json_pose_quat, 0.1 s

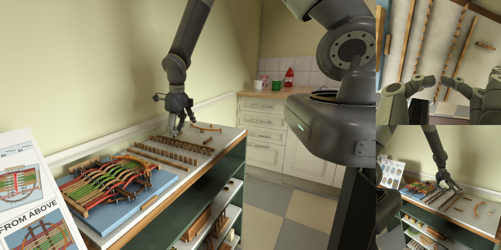R 521 -245 106, 7 -13 -99, -17 -98 11, 11, tips 0 -18 158, 30 122 159, 0 16 160, -30 119 162. Base. Camera 309 518 390, 20 -93 -31, -98 -20 -4
{"arm": {"position": [0.521, -0.245, 0.106], "rotation": [0.061, 0.994, -0.082, 0.041], "gripper": 0.011, "thumb": [0.000, -0.018, 0.158], "index": [0.030, 0.122, 0.159], "middle": [0.000, 0.016, 0.160], "ring": [-0.030, 0.119, 0.162]}, "base": [0.000, 0.000, 0.000]}

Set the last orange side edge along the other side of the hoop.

{"arm": {"position": [0.493, -0.290, 0.106], "rotation": [0.058, 0.996, -0.048, 0.052], "index": [0.030, 0.126, 0.156], "ring": [-0.030, 0.124, 0.156]}}
